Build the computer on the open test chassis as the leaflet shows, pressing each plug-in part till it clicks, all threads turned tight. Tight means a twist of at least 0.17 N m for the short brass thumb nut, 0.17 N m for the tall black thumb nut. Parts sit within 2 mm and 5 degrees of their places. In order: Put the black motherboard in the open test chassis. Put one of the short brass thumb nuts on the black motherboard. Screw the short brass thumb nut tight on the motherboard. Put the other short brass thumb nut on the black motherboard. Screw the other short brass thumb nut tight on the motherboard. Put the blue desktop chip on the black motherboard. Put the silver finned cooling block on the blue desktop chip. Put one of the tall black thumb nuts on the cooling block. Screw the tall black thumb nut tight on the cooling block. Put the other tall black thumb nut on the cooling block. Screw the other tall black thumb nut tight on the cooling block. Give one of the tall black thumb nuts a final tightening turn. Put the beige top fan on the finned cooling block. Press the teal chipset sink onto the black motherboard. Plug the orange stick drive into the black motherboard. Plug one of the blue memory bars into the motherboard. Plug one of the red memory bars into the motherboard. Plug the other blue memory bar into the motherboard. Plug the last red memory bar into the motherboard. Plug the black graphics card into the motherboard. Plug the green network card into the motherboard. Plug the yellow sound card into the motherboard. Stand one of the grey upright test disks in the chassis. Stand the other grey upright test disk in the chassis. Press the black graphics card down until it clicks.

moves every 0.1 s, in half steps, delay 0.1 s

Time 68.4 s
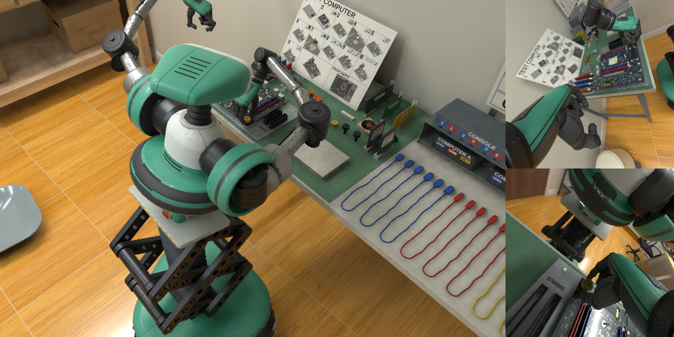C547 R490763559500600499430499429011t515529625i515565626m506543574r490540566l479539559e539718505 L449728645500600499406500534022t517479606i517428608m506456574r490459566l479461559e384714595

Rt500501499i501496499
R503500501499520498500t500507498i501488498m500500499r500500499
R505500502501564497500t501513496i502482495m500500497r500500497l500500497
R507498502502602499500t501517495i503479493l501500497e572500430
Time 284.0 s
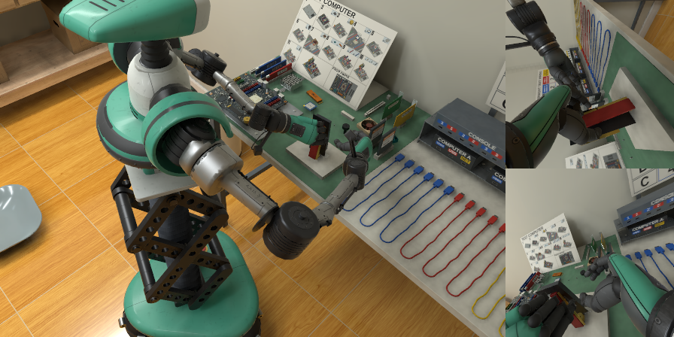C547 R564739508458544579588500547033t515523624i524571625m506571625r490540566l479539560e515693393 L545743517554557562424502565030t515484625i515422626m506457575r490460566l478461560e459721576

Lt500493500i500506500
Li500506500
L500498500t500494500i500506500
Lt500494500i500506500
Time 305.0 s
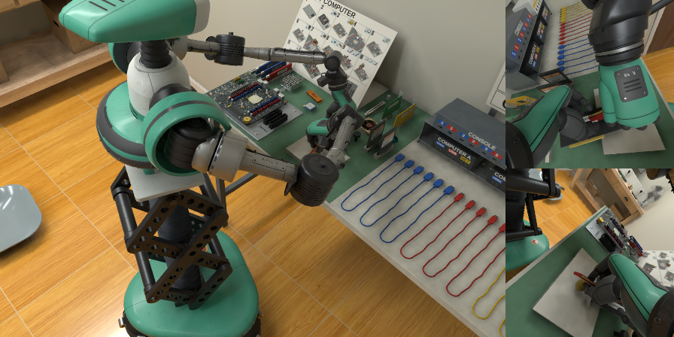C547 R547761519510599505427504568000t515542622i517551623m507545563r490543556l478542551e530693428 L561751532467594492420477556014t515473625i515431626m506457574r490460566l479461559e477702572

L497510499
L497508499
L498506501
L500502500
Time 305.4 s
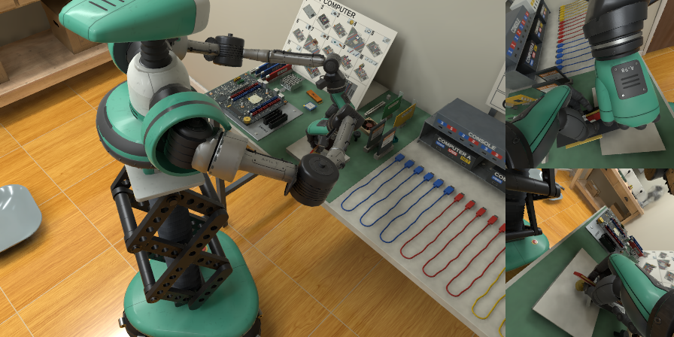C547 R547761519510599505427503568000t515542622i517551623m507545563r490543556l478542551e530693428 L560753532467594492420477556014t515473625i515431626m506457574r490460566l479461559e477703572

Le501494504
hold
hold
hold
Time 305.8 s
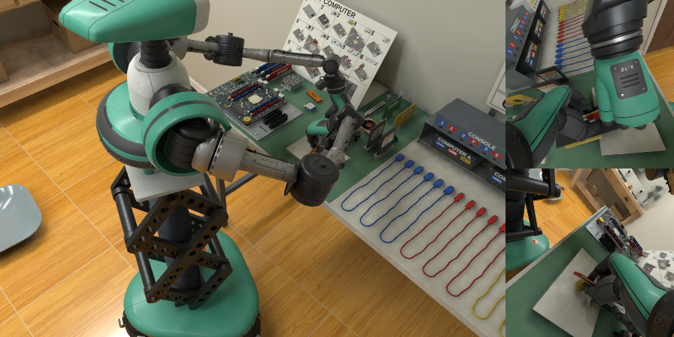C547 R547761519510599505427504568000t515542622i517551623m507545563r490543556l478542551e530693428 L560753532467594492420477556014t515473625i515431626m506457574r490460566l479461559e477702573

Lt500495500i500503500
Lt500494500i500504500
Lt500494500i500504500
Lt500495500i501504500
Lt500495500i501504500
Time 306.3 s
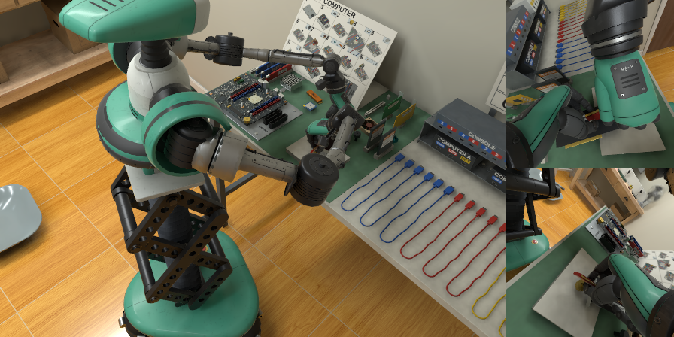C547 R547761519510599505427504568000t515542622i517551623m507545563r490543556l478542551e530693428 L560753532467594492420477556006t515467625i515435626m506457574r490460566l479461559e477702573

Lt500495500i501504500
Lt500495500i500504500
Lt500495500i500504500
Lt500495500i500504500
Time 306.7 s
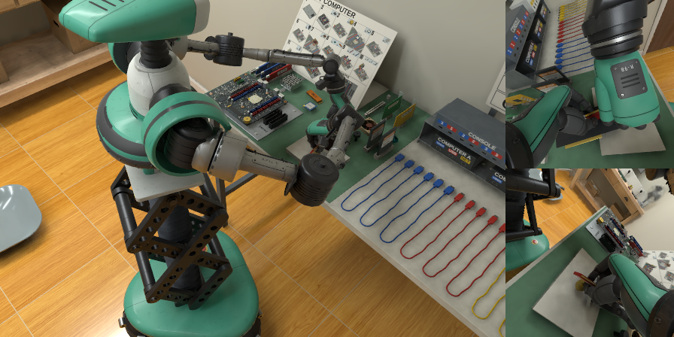C547 R547761519510599505427504568000t515542622i517551623m507545563r490543556l478542551e530693428 L560753532467594492420477556000t515461625i516440626m506457574r490460566l479461559e477702573

Li500505500
Lt500494498i500505498
Lt501487495i502513495m500500497r500499498l500500498
Lt502480491i504519491r500500497
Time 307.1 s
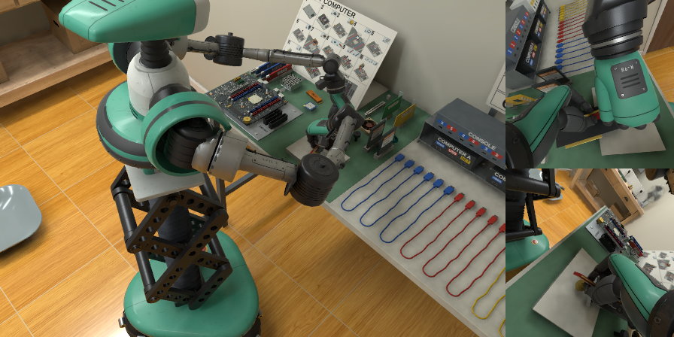C547 R547761519510599505427504568000t515542622i517551623m507545563r490543556l478542551e530693428 L560753532467594492420477556000t515459625i516442626m506456574r490460566l479461559e477702573

Lt502480491i504520491m500500497l501500497
Lm500500497r500500497
Li501521491m500500497r500500497l501499498
Lm500500497l500500498
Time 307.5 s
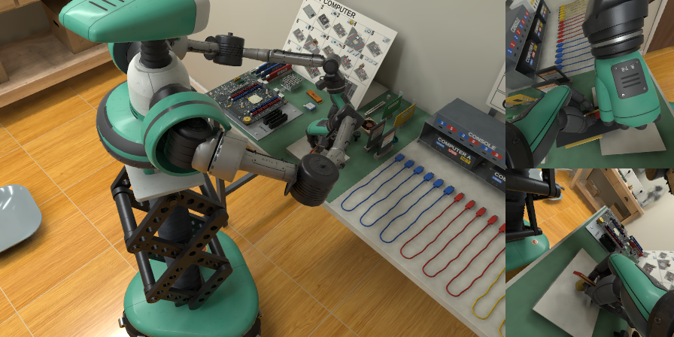C547 R547761519510599505427504568000t515542622i517551623m507545563r490543556l478542551e530693428 L560753532467594492420477556000t517457624i521442626m506456570r490460562l479461556e477702573

Lm500500497r500500497l500500498
L500500500
Lm500500497r500499497l500499498
hold
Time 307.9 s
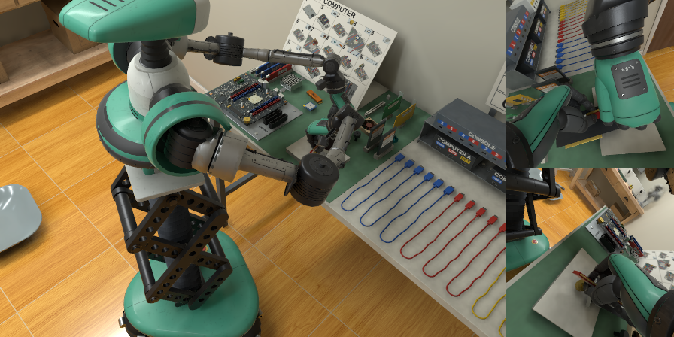C547 R547761519510599505427504568000t515542622i517551623m507545563r490543556l478542551e530693428 L560753532467594492420477555000t518457624i521442626m506456566r491460559l479460553e477702573

hold
R500500500 Lt500481492m500499498r499499498l500499498
R500498500t501509497i501492497
Rt500502499i500498499
R500498500t500499500i500501500 Lt501481492i498521491r500498499
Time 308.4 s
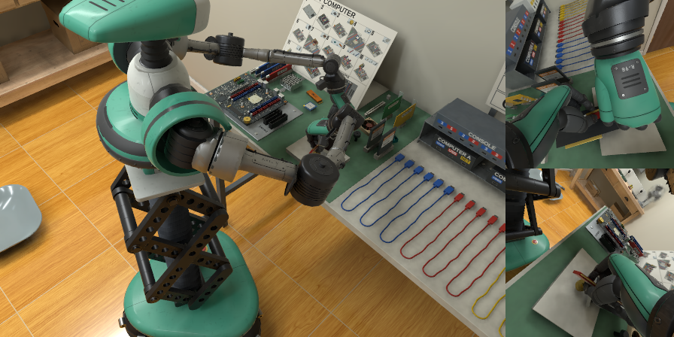C547 R547761519510599505427504568000t515542622i517551623m507545563r490543556l478542551e530693428 L560753532467594492420477556000t518457624i521442626m506455563r490458556l478459551e477702573

Rt500499500i500501500
Rt500499500i500501500
Rt501498500i500502500 Li495522490
Rt500492500i499508500m500500502r500499502l500499501
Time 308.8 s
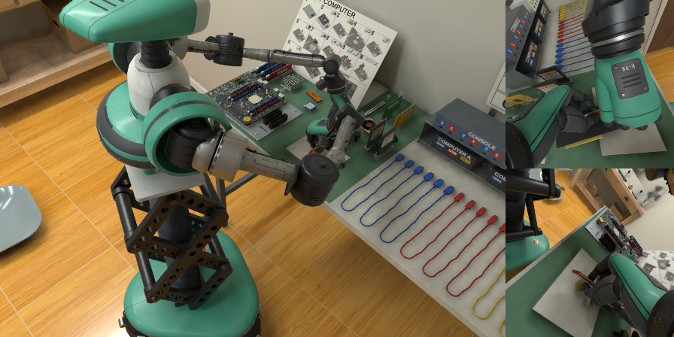C547 R547761519510599505427504568000t515539623i517553624m507545563r490543556l478542551e530693428 L560753532467594492420477555000t520458624i525443626m506455563r490457556l478458551e477702573

Rt500490501i498511501m500498507r500496504l501497503
Rt500490502i499511502m500499505r500499505l500499504 Lt502480492i499520491
Ri499507501m500498505r500499503l500499503
Rt500496501m500499504r500501505l500501504
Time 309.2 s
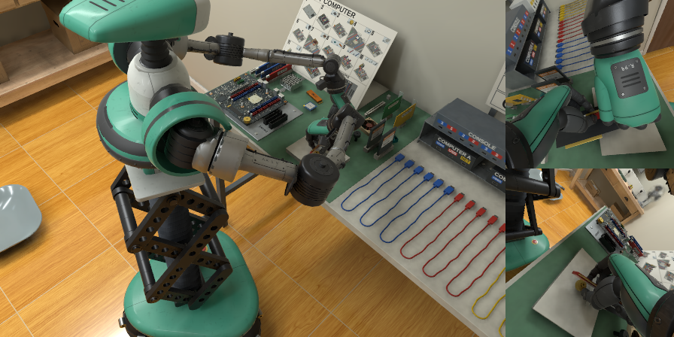C547 R547761519510599505427504568010t515529624i516565625m507544568r490541560l478540554e530693428 L560753532467594492420477556000t516458624i517443626m506455563r490457556l478458551e477702573

Rl501499504
Ri500501500l501499504
R500498500m500501502r500500502
R499496498r500499501
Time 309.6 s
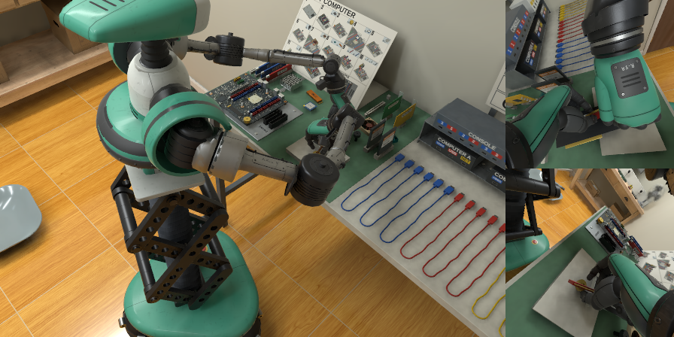C547 R547761519509599505427504568013t515527624i515567625m507543572r490541564l479539559e530693428 L560753532467594492420477556000t517458625i516443625m506455563r490457556l478458551e477702573

R499494498501500504500r500499501
R500492496504498509500m499500501r500499501
R500492494508496514500
R501490491509494518500
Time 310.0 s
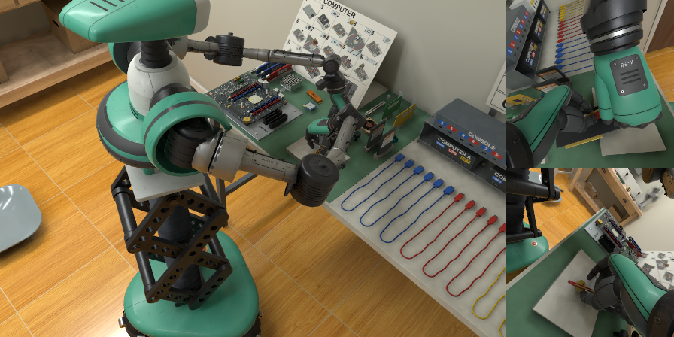C547 R547759518505600507426499568014t515526624i515567625m506543574r490540566l479539559e530694428 L560753532467594492420477556000t517458625i516443625m506455563r490457556l478458551e477702573

R500490489510494520500
R498488490510494520500
R498490490508494521500
R500490489508494521500
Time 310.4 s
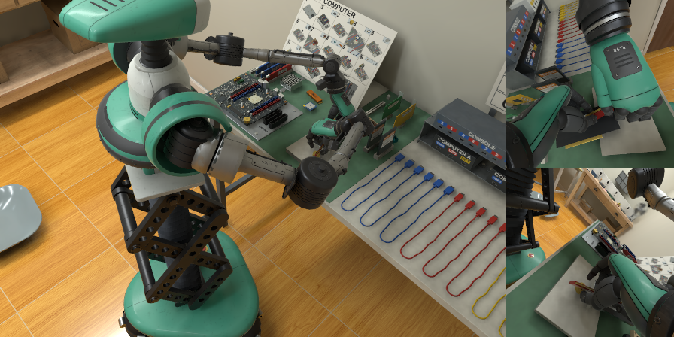C547 R546757517489598514425483563014t515526624i515567625m506543574r490540566l479539559e529696428 L560753532467594492420477556000t517458625i516443625m506455563r490457556l478458551e477702573

R501490491508494521500
R499492492508496516500
R500492494507496512500
R500496494504498511500
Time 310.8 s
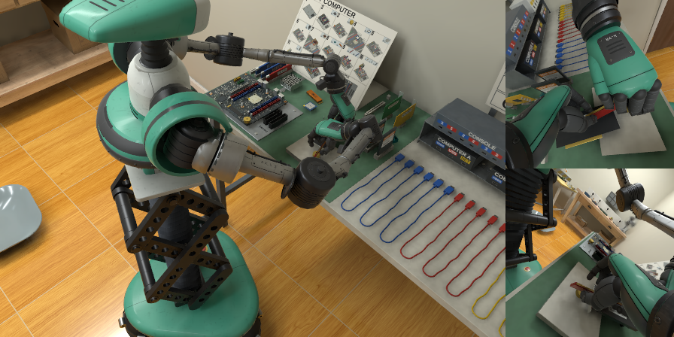C547 R545755515478596519425471560014t515526624i515567625m506543574r490540566l479539559e528698430 L560753532467594492420477556000t517458625i516443625m506455563r490457556l478458551e477702573

hold
hold
R498498501
hold
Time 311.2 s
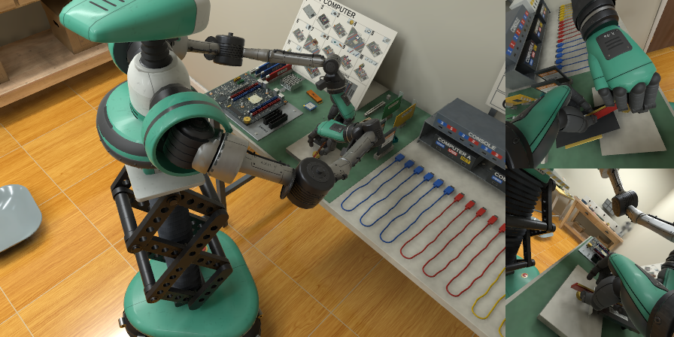C547 R545755515474594520426467559014t515526624i515567625m506543574r490540566l479539559e528699431 L560753532467594492420477556000t517458625i516443625m506455563r490457556l478458551e477702573

hold
R502500499501496497500
R504502499503494497500
R504502500503492497500
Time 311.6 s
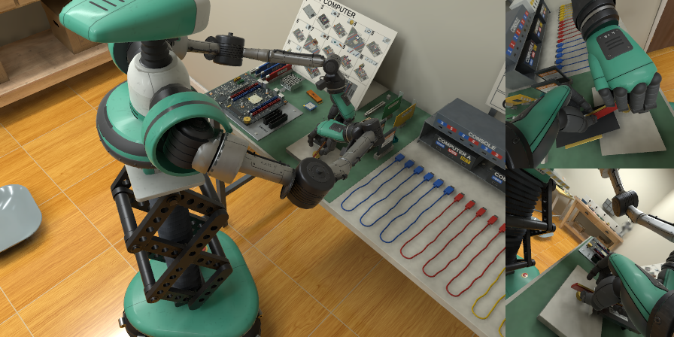C547 R545755515475595520425468557014t515526624i515567625m506543574r490540566l479539559e528699431 L560753532467594492420477556000t517458625i516443625m506455563r490457556l478458551e477702573

R504502500503490497500
R503502501504488494500
R504504500504488494500
R504504499502490495500 Lt502480491i503519492
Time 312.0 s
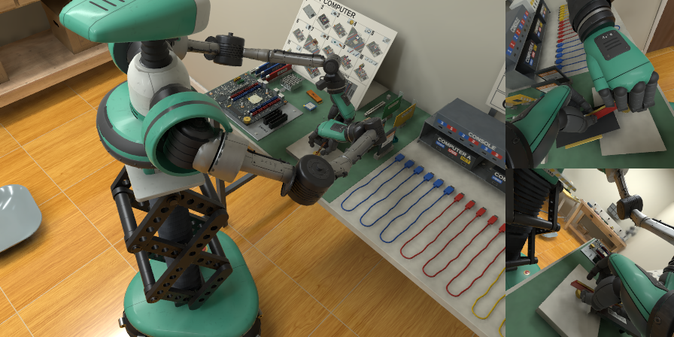C547 R546756515476595521420469551014t515526624i515567625m506543574r490540566l479539559e529699434 L560753532467594492420477556000t517458625i516443625m506455563r490457556l478458551e477702573

R502502499503492497500
R500500500
hold
hold
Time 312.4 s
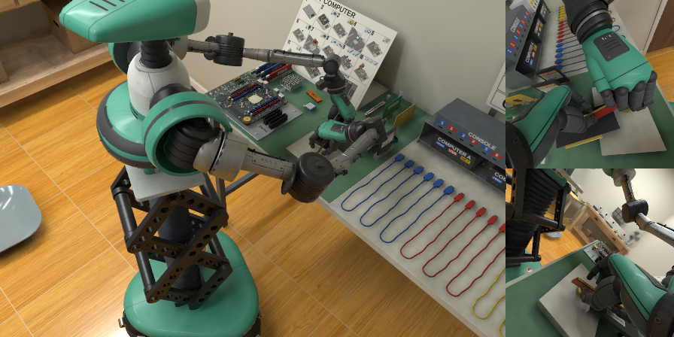C547 R547756515477595521417469547014t515526624i515567625m506543574r490540566l479539559e529699435 L560753532467594492420477556000t516458624i516443625m506455563r490457556l478458551e477702573

R500500500t500503500i499499500
Rt500505500i499497500
Rt500505500i500497500
Rt500505500i500496500
Rt500505500i500496500
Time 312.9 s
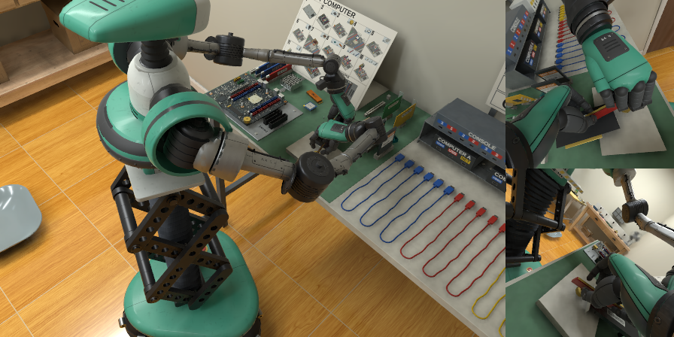C547 R547756515477595521417469547007t515532624i515565625m506543574r490540566l479539559e529699435 L560753532467594492420477556000t516458624i516443625m506455563r490457556l478458551e477702573

Rt500504500i500496500
Rt500505500i500496500
Rt500505500i501496500
Rt500505500i501496500
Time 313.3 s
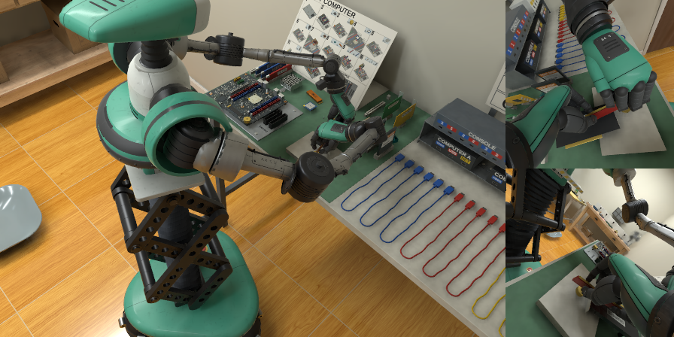C547 R547756515477595521417469547000t515537625i516560625m506543574r490540566l479539559e529699435 L560753532467594492420477556000t516458624i516443625m506455563r490457556l478458551e477702573

Rt500505500i500496500
Ri500496500
Rt500506498i500496499
Rt502515494i503487495m500500498r500500498l500501498
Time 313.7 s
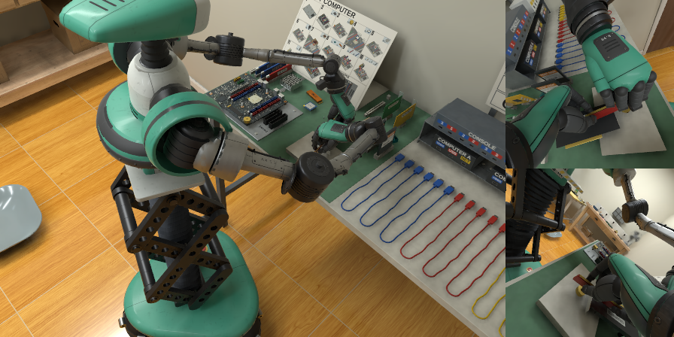C547 R547756515477595521417469547000t515540625i516557626m506543574r490540566l479539559e529699435 L560753532467594492420477556000t516458624i516443625m506455563r490457556l478458551e477702573

Rt503524489i504478490m500500497r500500497l501500497
Rt503526488i504476488l501500497
Rm501500497r500500497l501500497
Ri503476488m501500497r500500497
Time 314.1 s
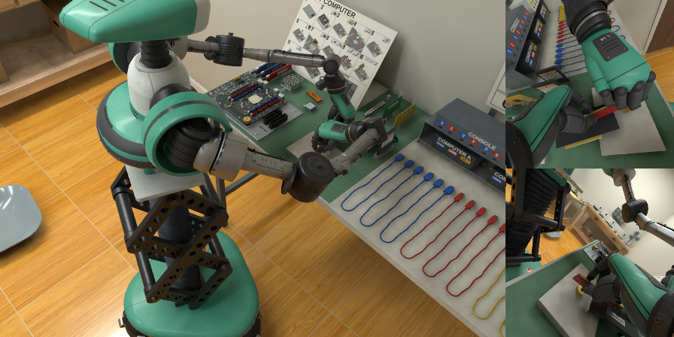C547 R547756515477595521417469547000t516541624i518556625m506543570r490540562l479539556e529699435 L560753532467594492420477556000t516458624i516443625m506455563r490457556l478458551e477702573

Rm500500497l500500498
Rm500500497r500500497l500500498
hold
Rm500500497r500501497l500501498
Lt501485494i502515494
Rm500500497 Lt501495498i501505498
Rm500501498r499501499l500501499 Lt500501500i500499500
Lt500501500i500499500
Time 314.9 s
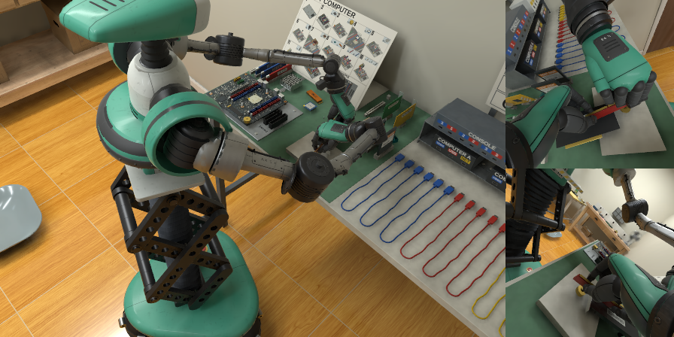C547 R547756515477595521417469547000t515541624i516556625m507544564r490541558l479540552e529699435 L560753532467594492420477556000t515459624i516442625m506455563r490457556l478458551e477702573

Lt500501500i500498500
Rm500501499r500501499l500501499 Lt500502500i499498500
Lt500507500i499494500m500500502r500501501l500501501
Lt500513500i499490500m500501505r500501502l501503503
Li500493500m500501504r500502506l500501504
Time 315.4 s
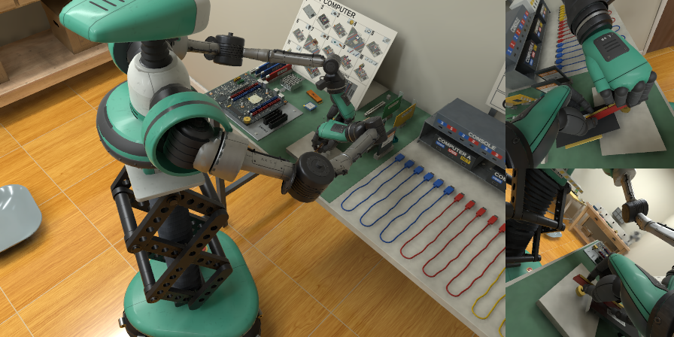C547 R547756515477595521417469547000t515541624i516556625m507545563r490542556l478542551e529699435 L560753532467594492420477556006t515467625i515436626m507456565r490458557l478460552e477702573

Li500497500m500501507r500501504l500501503
Lr500503504l500500505
Lm500500505r500501505
Ll501500504
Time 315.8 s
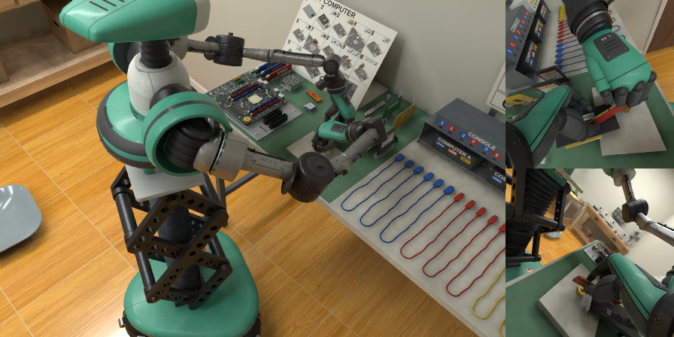C547 R547756515477595521417469547000t514541624i516556625m507545563r490542556l478542551e529699435 L560753532467594492420477556014t515474625i515432626m507457572r490460564l478461558e477702573

Lm500500502r500499503
L500498500
L503492503
L508482503
L515470507
